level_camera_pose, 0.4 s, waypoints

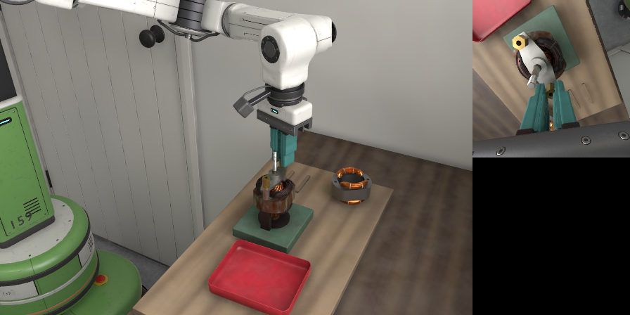R 76 510 791, 0 100 0, -67 0 75, 12. Camera 677, -1 54 84, 100 3 0
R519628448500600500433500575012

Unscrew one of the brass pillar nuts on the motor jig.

R519627447500600500401500515027
